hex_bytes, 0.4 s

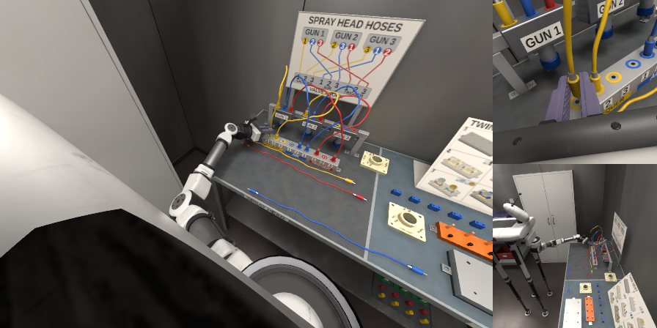R 116 500 678, 86 27 44, 46 -1 -89, 13. Base. Camera 595, 0 75 67, 100 0 0

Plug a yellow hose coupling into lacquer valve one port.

8057FF84E800800800FF5800800800
